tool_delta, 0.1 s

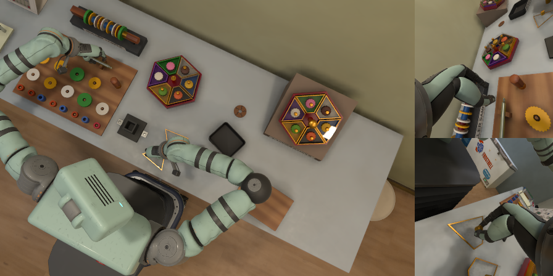R -169 1231 127, 0 100 0, -99 0 12, 1, tips 13 30 104, 13 50 105, 6 37 55. L -376 1129 467, 0 100 0, -96 0 -28, 11, tips 13 -22 105, 13 -57 106, 6 -36 62. Base. Camera 1279, 2 99 16, 100 -2 0

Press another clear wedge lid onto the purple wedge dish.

R496499460500500502499t501512496i502489496m500500498 L500500500500500500501t500501500i500500500m500500500 B500500500
